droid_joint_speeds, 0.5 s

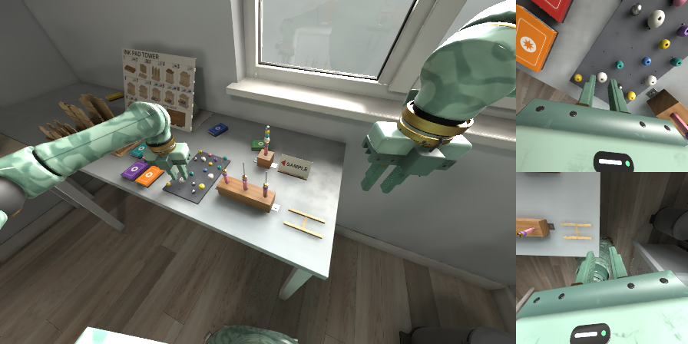R joints 136 47 -108 121 -100 102 -142, 440 -188 212, 0 1 -100, 0 -100 -1, 26. L joints 77 55 -65 98 113 -114 87, 536 320 43, 1 -1 -100, 17 -98 1, 24. Torso joints 205. Base. Camera 205 11 475, 66 9 -74, 14 -99 0

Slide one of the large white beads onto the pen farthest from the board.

[0.00, 0.00, 0.00, 0.00, 0.00, 0.00, 0.00, 0.76, -0.06, -0.02, 0.00, -0.03, -0.08, 0.07, -0.06, 0.78, 0.000, 0.000, 0.000, 0.000]
